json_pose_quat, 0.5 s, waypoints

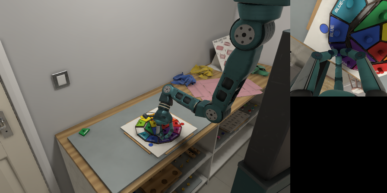R 341 162 56, -13 2 -99, 40 -91 -7, 8, tips 0 -12 152, 12 7 152, -11 6 152. Base. Camera -357 595 785, 78 -37 -51, -45 -89 -4
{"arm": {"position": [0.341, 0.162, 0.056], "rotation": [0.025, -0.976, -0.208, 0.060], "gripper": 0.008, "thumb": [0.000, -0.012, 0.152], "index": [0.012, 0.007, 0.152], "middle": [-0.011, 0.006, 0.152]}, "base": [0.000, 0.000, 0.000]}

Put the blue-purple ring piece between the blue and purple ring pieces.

{"arm": {"position": [0.341, 0.162, 0.052], "rotation": [0.025, -0.976, -0.208, 0.059], "gripper": 0.021, "thumb": [0.000, -0.019, 0.152], "index": [0.017, 0.011, 0.152], "middle": [-0.017, 0.010, 0.152]}}
